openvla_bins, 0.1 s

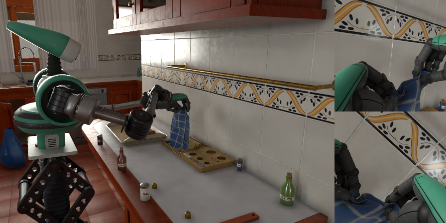R 92 -9 1522, 44 78 45, 69 -61 38, 0, tips 15 49 120, 22 57 126, 4 54 125, -13 49 122, -28 51 109. L 56 4 1594, 54 65 -53, -81 56 -14, 0, tips 19 -49 120, 21 -62 127, 5 -50 123, -13 -50 122, -27 -51 109. Base. Camera 591, -1 -97 -23

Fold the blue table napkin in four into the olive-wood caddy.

132 130 131 131 128 127 0 128 128 128 128 128 128 128 128 128 128 128 128 128 128 128 131 130 130 129 125 128 0 128 128 128 128 128 128 128 128 128 128 128 128 128 128 128 128 128 128
